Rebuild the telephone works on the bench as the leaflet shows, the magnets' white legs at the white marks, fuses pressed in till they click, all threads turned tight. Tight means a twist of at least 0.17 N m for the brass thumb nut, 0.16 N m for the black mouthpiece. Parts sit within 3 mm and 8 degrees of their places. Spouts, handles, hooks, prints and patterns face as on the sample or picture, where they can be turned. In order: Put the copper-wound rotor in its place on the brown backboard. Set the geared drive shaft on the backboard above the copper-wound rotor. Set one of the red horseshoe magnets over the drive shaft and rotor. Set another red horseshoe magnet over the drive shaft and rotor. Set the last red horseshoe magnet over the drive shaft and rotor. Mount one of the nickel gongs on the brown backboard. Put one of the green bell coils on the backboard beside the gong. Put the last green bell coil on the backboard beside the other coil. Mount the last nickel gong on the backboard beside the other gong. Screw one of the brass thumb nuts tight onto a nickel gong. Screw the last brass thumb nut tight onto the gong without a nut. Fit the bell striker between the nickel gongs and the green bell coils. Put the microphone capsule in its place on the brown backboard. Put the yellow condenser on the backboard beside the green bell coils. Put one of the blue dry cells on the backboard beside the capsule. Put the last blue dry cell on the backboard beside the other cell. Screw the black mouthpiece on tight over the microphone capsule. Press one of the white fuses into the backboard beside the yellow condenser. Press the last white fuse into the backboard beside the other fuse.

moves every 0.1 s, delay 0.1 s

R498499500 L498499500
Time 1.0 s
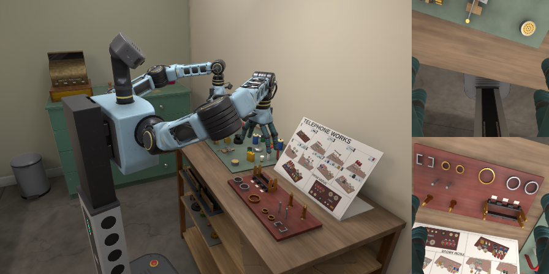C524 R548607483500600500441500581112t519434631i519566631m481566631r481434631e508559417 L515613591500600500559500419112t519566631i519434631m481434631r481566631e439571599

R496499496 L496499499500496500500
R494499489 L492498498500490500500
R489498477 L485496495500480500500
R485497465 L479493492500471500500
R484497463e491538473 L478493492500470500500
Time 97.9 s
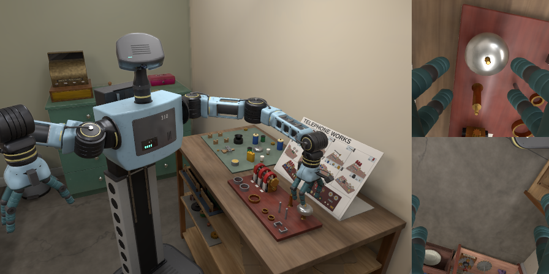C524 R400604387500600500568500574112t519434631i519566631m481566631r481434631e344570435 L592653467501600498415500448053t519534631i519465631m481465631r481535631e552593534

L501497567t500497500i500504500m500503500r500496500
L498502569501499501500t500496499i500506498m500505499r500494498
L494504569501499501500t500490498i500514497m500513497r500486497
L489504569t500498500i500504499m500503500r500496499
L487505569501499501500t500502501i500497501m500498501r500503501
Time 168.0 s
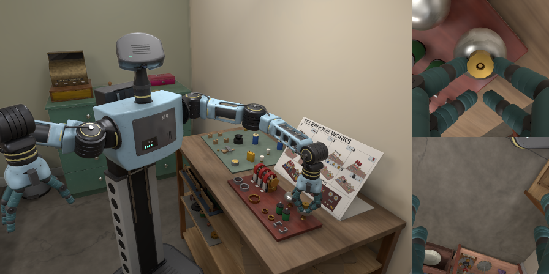C524 R400604387500600500568500574112t519434631i519566631m481566631r481434631e344570435 L589661458501600500587499450020t519518631i519482631m481490628r481510628e549597522

L493499511501570500500t500493498i500510497
L495499512500570500500t500494498i500509497m500499500r500501500
L497499513500570500500t500495498i500507497m500497501r500503501
L500499512500570501500t500496499i500505498m500495502r500505502
L502499512500571500500m500495502
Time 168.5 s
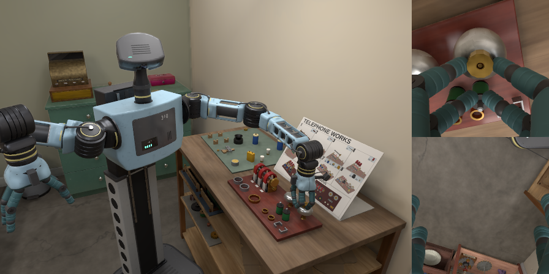C524 R400604387500600500568500574112t519434631i519566631m481566631r481434631e344570435 L587661462500600500497500400020t519518631i519482631m481490628r481510628e551597529

L505499511500571500500i500507498m500498501r500502501
L507499510500571500500t500495499i500509498m500501500r500499500
L508499508500570500500t500495498
L510499506500570500500i500508498
L510500503500570500500t500496499i500506498m500499500r500501500
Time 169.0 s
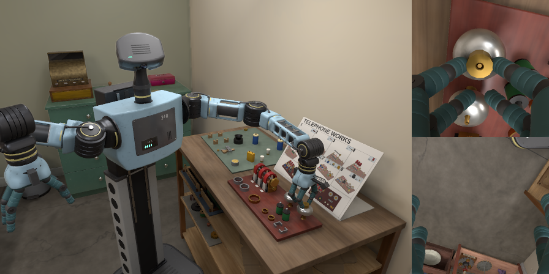C524 R400604387500600500568500574112t519434631i519566631m481566631r481434631e344570435 L589661466500600500410500456020t519517631i519481632m481488630r481512629e551597532

L511500501500571500500t499497499m500498500r500502500
L510499499500566500500i501505498
L508499498500557500500i501505498
L505499498500540500500t500495499i501508498m500501500r500499500
L502499499500522500500t500492498i501511497m500505499r500495499
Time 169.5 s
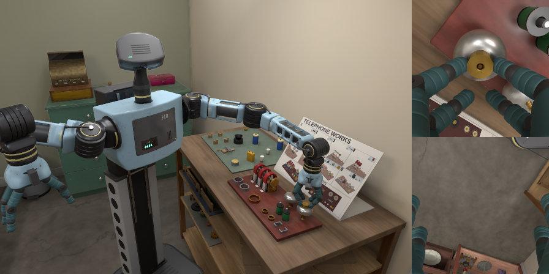C524 R400604387500600500568500574112t519434631i519566631m481566631r481434631e344570435 L594661466500600500413500550021t518518631i519481631m481486630r481514629e551598529

Lt500491497i501513496m500507498r500493498
Lt500492497i501511496m500505498r500495498
Lt500494498i501509497m500500499r500500499
Lt500496499i501507498m500496501r500504501
Lt500498499i500503499m500498501r500502501
Lt500499500i500501500m500501500r500499500
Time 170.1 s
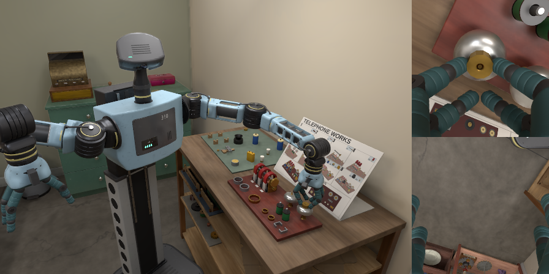C524 R400604387500600500568500574112t519434631i519566631m481566631r481434631e344570435 L594661465500600500420500560020t518517631i519482631m481490628r481509628e550598528

Lt500502500i500498500m500500499r500500499
Lt500504500i500496500m500497500r500503500
Lt500506499i500494499m500491501r500509501
Lm500490502r500511502
Li500498499m500491502r500510502
Lt500501500m500493502r500507502
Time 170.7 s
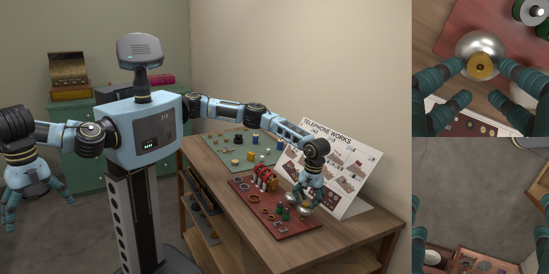C524 R400604387500600500568500574112t519434631i519566631m481566631r481434631e344570435 L594661465500600500420500560032t518524631i519476631m481482629r481517629e550598528

L499500502500493499500t500499500i500501500
L497500503500479499500
L494500504500462500500
L491499505500446500500r500501500e502496509
L489499503499437500500m500499500
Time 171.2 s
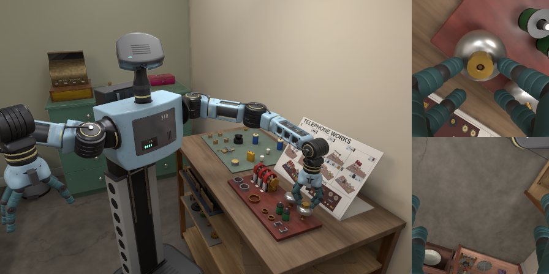C524 R400604387500600500568500574112t519434631i519566631m481566631r481434631e344570435 L593661466500600500406500534031t518523631i519476631m481477631r481522631e551598529

L489499501499432500500
L489500499499431500500
L490500497500431500500
L491500495500431500500
L492499493500431500500
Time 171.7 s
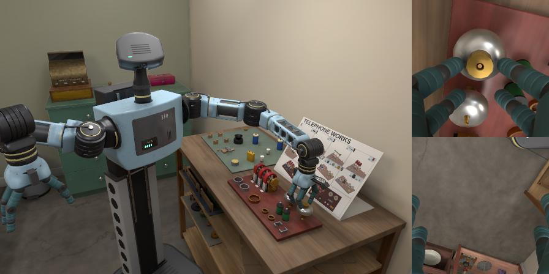C524 R400604387500600500568500574112t519434631i519566631m481566631r481434631e344570435 L589661465500600500422500437031t518523631i519476631m481476631r481523631e551597532

L494499491500430500500
L496499490500430500500
L499499490499431500500
L501500491499431499500
L503500491500431499500
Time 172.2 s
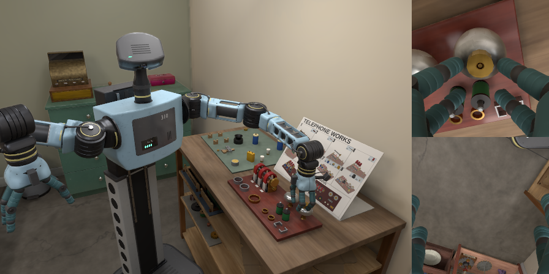C524 R400604387500600500568500574112t519434631i519566631m481566631r481434631e344570435 L587661461500600500517500402031t518523631i519476631m481476631r481523631e551597528

L505500492500431500500
L507499493500431500500
L509499495500431500500
L510499497500431499500
L510500500500431499500
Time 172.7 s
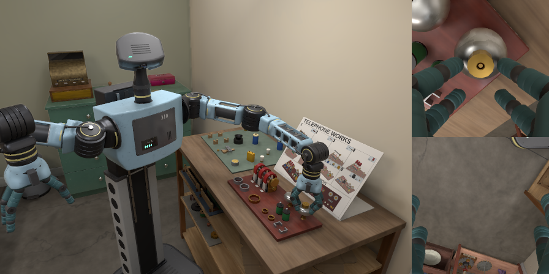C524 R400604387500600500568500574112t519434631i519566631m481566631r481434631e344570435 L590661457500600500594500467031t518523631i519476631m481476631r481523631e548598521

L510500502500431499500
L510500504499431499500
L509499505499436500500
L507499506499445500500
L504499506500460500500t500496500i500504500m500505500r500496500
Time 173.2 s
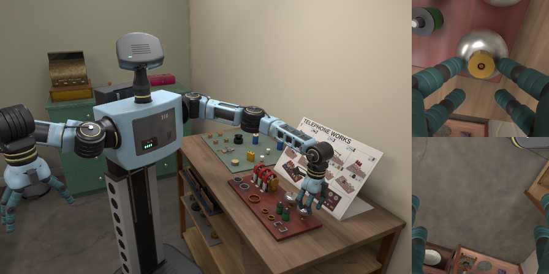C524 R400604387500600500568500574112t519434631i519566631m481566631r481434631e344570435 L595661458500600500577500564031t518523631i519476631m481476631r481523631e547598518

hold
L500500503500492500500t500496500i500504500r500496500
Lt500496500i500504500m500505500r500496500
Lt500498500i500504500m500505500r500496500
Lt500501500i500504500r500496500
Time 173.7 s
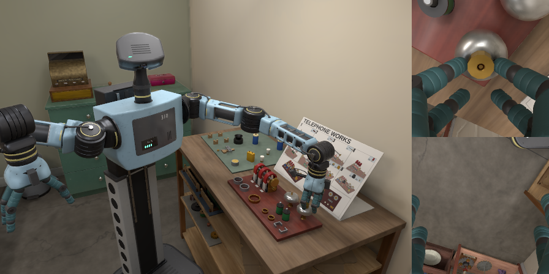C524 R400604387500600500568500574112t519434631i519566631m481566631r481434631e344570435 L595661459500600500557500582022t518519631i519481631m481482631r481519631e547598518

Li500499500m500505500r500496500
Lm500505500r500496500
Lr500496500
Lm500505500r500496500
Lm500505500r500496500
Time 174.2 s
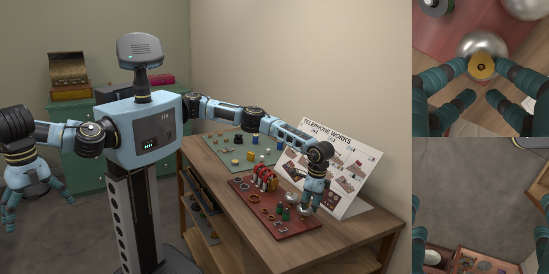C524 R400604387500600500568500574112t519434631i519566631m481566631r481434631e344570435 L595661459500600500558500582024t518520631i519480631m481489631r481513631e547598518

L500499501m500505500r500496500
Lm500505500r500496500
Lt500495498i500509497m500507496r500493497
Lt500482493i500526488m500523486r500477487
Lt500472486i500539476m500535472r500465473
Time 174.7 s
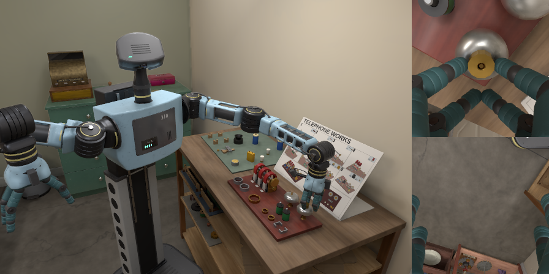C524 R400604387500600500568500574112t519434631i519566631m481566631r481434631e344570435 L595661459500600500558500582021t518519630i519482630m481495630r481508630e547598518

Lt500471485i500541473m500536469r500463470
hold
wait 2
L497499500500514500500
L495499498500530500500
L493499497500548500500e500496497
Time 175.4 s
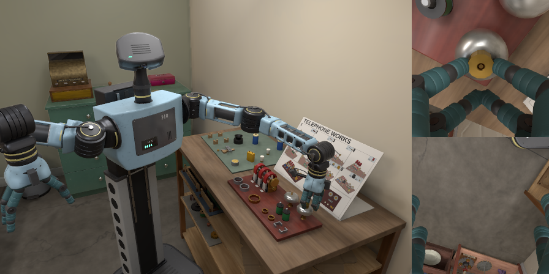C524 R400604387500600500568500574112t519434631i519566631m481566631r481434631e344570435 L595661459500600500564500577017t518517629i519484630m481497629r481506629e547598518

L491499497500559500500
L489499498500566500500
L488499500500568500500
L488499502500569500500
L489499504500569500500
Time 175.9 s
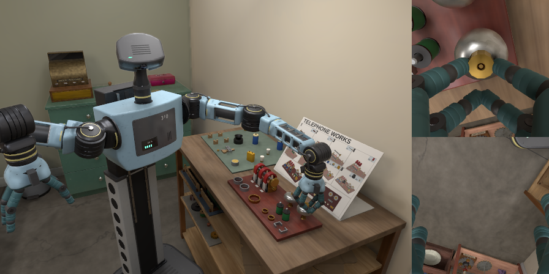C524 R400604387500600500568500574112t519434631i519566631m481566631r481434631e344570435 L591661457500600500600500495017t518517630i519484630m481497629r481506629e548597519

L490499507500570500500
L491499509500569500500
L493499510500569500500
L495499511500569500500
L497499512500570500500
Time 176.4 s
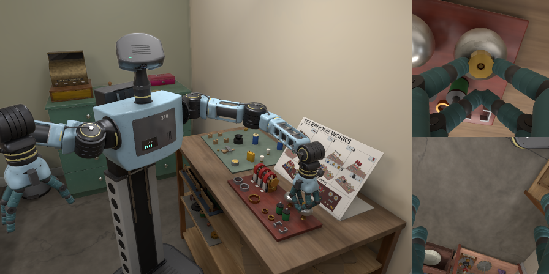C524 R400604387500600500568500574112t519434631i519566631m481566631r481434631e344570435 L587661460501600500544500410017t518517629i519484630m481497629r481506629e550597526

L499499512501570500500
L502499512501569500500
L504499511500569500500
L506499510500569501500
L507499508500568501500
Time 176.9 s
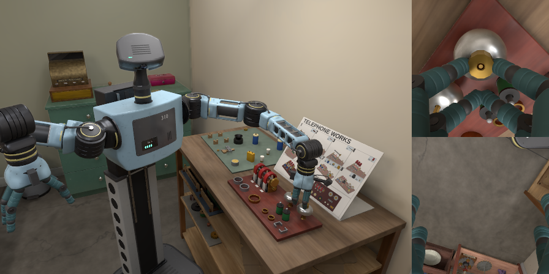C524 R400604387500600500568500574112t519434631i519566631m481566631r481434631e344570435 L588661464501600500443500418017t518517629i519484630m481497629r481506629e551597531

L507499506500560500500
L506499504500549500500
L504499502500531500500
hold
hold
